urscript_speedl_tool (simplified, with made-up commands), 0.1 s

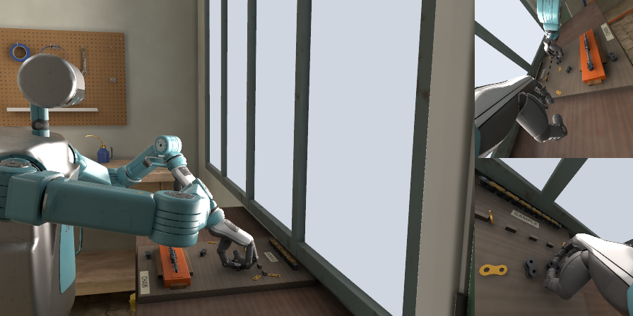R 7 428 1023, 3 100 -1, 97 -3 -23, 1, tips 18 34 107, 19 56 108, 7 43 68. L -159 343 1307, 0 100 0, -75 0 66, 15, tips 17 -25 106, 17 -68 108, 6 -43 74. Base. Camera 445, 0 13 99, 100 -1 0

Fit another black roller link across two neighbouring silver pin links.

right: speedl(in_tool([0.027, -0.107, -0.054, 0.00, 0.01, -0.26]), a=5)
right: rq_move(255)
right: set_thumb([0.000, 0.000, 0.000])
right: set_index([0.000, 0.000, 0.000])
right: set_middle([0.000, 0.000, -0.019])
left: speedl(in_tool([0.000, 0.000, 0.000, 0.00, 0.00, 0.00]), a=5)
left: rq_move(214)
left: set_thumb([0.000, 0.000, 0.000])
left: set_index([0.000, 0.000, 0.000])
left: set_middle([0.000, 0.000, 0.000])
set_base([0.000, 0.000, 0.00])
